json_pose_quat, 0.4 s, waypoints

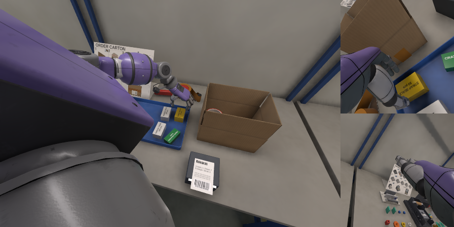R 467 -369 332, 49 8 -87, 85 15 50, 30, tips 55 104 74, 26 144 97, 4 153 102, -18 147 95. L 426 416 98, 7 14 -99, -59 80 7, 61, tips 15 -9 125, 21 -85 126, 4 -84 125, -13 -85 121. Base. Head 51 48. Camera 69 61 600, 42 52 -75, 77 -63 0
{"right": {"position": [0.467, -0.369, 0.332], "rotation": [0.167, 0.623, 0.738, 0.198], "gripper": 0.030, "thumb": [0.055, 0.104, 0.074], "index": [0.026, 0.144, 0.097], "middle": [0.004, 0.153, 0.102], "ring": [-0.018, 0.147, 0.095]}, "left": {"position": [0.426, 0.416, 0.098], "rotation": [0.053, -0.310, 0.948, 0.055], "gripper": 0.061, "thumb": [0.015, -0.009, 0.125], "index": [0.021, -0.085, 0.126], "middle": [0.004, -0.084, 0.125], "ring": [-0.013, -0.085, 0.121]}, "base": [0.000, 0.000, 0.000], "head": [0.886, 0.841]}

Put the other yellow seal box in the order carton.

{"right": {"position": [0.467, -0.369, 0.331], "rotation": [0.167, 0.624, 0.737, 0.197], "gripper": 0.029, "middle": [0.004, 0.153, 0.103]}, "left": {"position": [0.428, 0.414, 0.036], "rotation": [0.053, -0.306, 0.949, 0.055], "gripper": 0.062, "thumb": [0.015, -0.008, 0.125]}, "head": [0.885, 0.840]}
